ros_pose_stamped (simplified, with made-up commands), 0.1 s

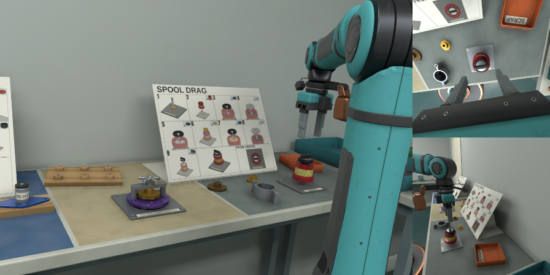R 533 -279 169, 0 0 -100, 20 -98 0, 63. Camera -346 477 376, 88 -42 -22, -41 -91 10
pose: {position: {x: 0.5334, y: -0.2786, z: 0.1688}, orientation: {x: -0.995, y: -0.101, z: 0.000, w: 0.002}}
gripper: {position: 0.0626}

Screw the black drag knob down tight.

finished: true
